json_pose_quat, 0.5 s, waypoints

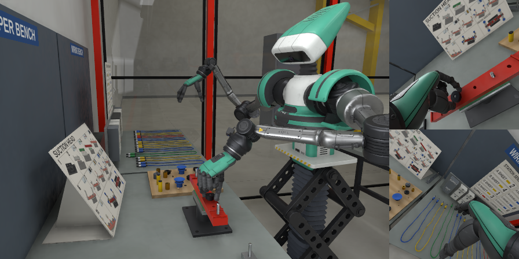R 376 -480 305, 1 0 -100, 100 0 1, 96, tips 15 -12 123, 21 106 124, 4 106 125, -13 107 122, -28 104 102. L 467 232 98, 1 0 -100, -100 -1 -1, 5, tips -1 -32 124, 31 -59 126, 6 -45 69, -10 -41 62, -22 -40 56. Base. Camera 687 1006 463, -21 -96 -20, -98 22 1
{"right": {"position": [0.376, -0.480, 0.305], "rotation": [0.004, 0.706, 0.709, 0.000], "gripper": 0.096, "thumb": [0.015, -0.012, 0.123], "index": [0.021, 0.106, 0.124], "middle": [0.004, 0.106, 0.125], "ring": [-0.013, 0.107, 0.122], "little": [-0.028, 0.104, 0.102]}, "left": {"position": [0.467, 0.232, 0.098], "rotation": [0.003, -0.710, 0.704, -0.007], "gripper": 0.005, "thumb": [-0.001, -0.032, 0.124], "index": [0.031, -0.059, 0.126], "middle": [0.006, -0.045, 0.069], "ring": [-0.010, -0.041, 0.062], "little": [-0.022, -0.040, 0.056]}, "base": [0.000, 0.000, 0.000]}

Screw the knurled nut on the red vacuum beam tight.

{"left": {"position": [0.467, 0.233, 0.098], "gripper": 0.019, "thumb": [0.017, -0.023, 0.124], "index": [0.015, -0.068, 0.126]}}
